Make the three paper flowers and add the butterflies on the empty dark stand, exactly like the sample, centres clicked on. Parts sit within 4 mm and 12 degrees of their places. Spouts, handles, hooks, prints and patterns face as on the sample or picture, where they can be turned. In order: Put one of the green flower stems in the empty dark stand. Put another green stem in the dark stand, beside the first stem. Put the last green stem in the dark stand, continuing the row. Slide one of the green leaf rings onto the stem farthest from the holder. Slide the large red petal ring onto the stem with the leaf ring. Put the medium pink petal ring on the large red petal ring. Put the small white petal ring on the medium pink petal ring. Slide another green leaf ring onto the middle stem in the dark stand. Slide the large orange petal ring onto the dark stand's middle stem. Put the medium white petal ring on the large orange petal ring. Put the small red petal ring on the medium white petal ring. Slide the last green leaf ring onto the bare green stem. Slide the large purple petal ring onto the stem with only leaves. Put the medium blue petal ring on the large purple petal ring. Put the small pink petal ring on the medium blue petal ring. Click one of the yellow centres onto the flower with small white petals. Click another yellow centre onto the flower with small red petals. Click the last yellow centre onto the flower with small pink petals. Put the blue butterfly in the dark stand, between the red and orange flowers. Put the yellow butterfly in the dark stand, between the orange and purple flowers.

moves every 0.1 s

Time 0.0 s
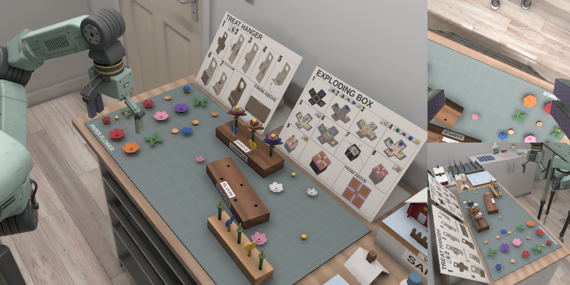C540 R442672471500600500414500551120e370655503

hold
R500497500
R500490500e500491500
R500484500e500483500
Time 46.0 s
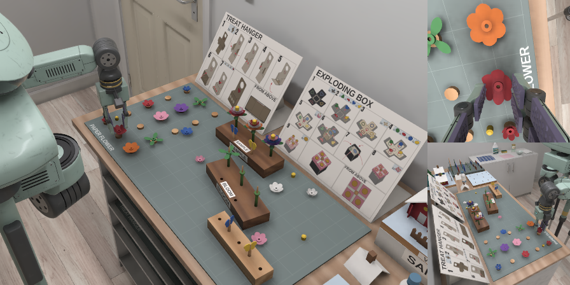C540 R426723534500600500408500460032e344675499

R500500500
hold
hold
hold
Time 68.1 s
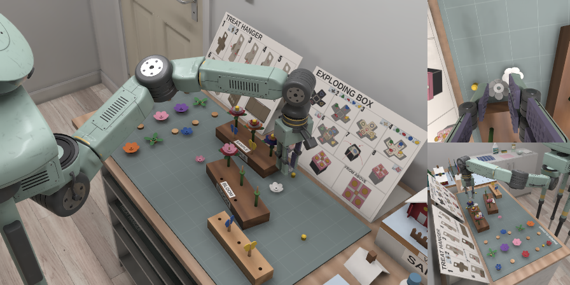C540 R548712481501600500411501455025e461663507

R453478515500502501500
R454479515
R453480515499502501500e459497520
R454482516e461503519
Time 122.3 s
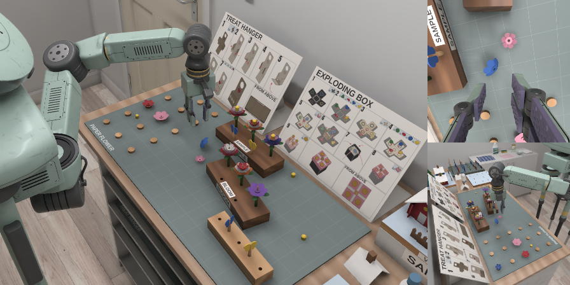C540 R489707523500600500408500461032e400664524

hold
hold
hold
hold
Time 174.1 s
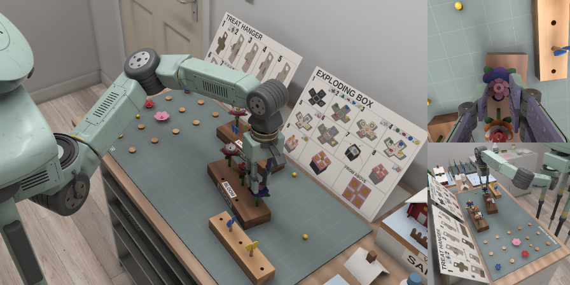C540 R528705456500600500409500459028e457661509

R500504501
hold
hold
hold
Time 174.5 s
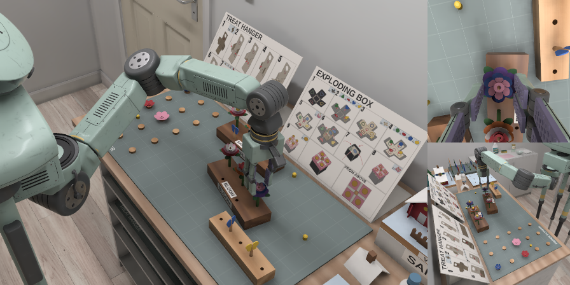C540 R528706456500600500409500459038e457661509

hold
hold
hold
hold
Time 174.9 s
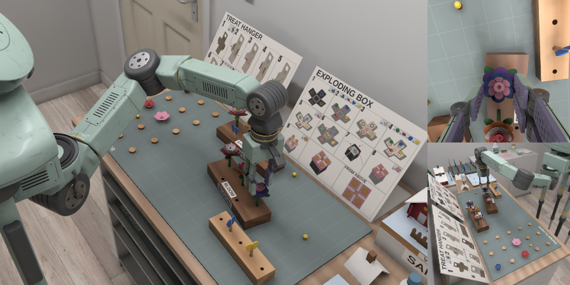C540 R528706456500600500409500459038e457661509

hold
hold
hold
hold
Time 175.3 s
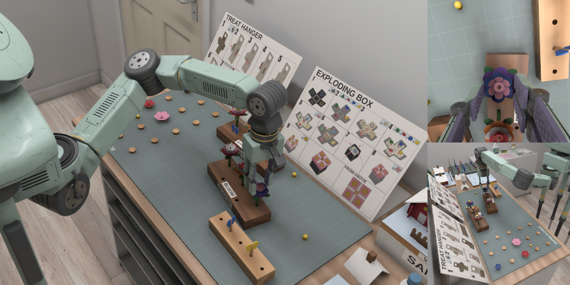C540 R528706456500600500409500459038e457661509

R499493501
R498485505
R492482518
R487485530500500501508
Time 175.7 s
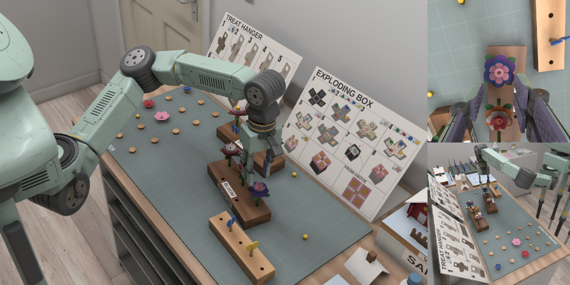C540 R526700461500600500409500459038e454660510

R484489536
R485493534
R489498526
R493502517
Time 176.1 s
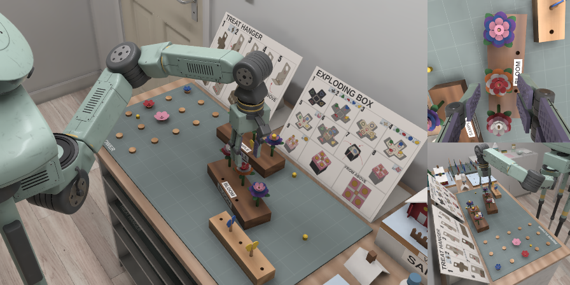C540 R520698473500600499409500459046e445660515

R496503508
hold
hold
hold
R501504500500494500500
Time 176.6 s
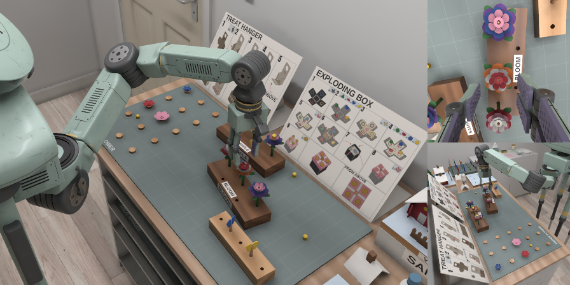C540 R520699474500600500409500459046e443661516

R501509500500488500500
R500512500500485500500
R500511500500485500500
R500511500500485500500
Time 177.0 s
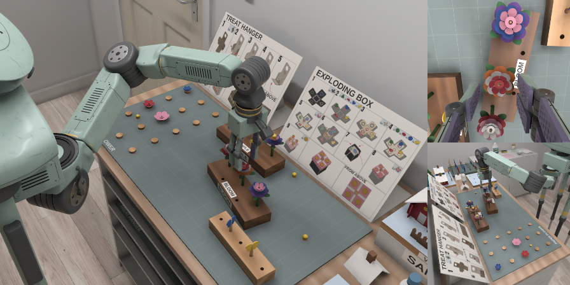C540 R520703474500600500418500442046e442661517

R500511500500485500500
R500511500500485500500
R500510500500487500500
R500506500500492499500
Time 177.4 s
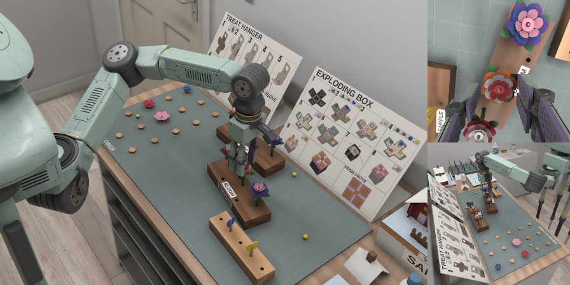C540 R520707474500600500432500427046e441660517

hold
R500500500500500500500
R500500500500501500487
hold
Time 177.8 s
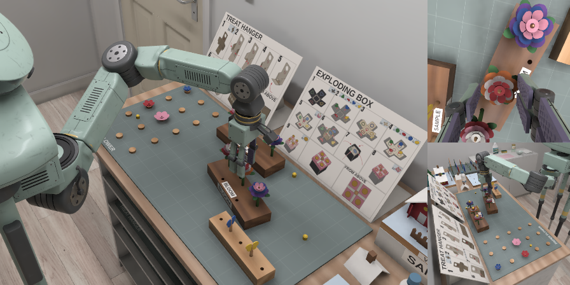C540 R520708474500600500434500425046e441660517

R500500500500500500500
hold
hold
R500501500
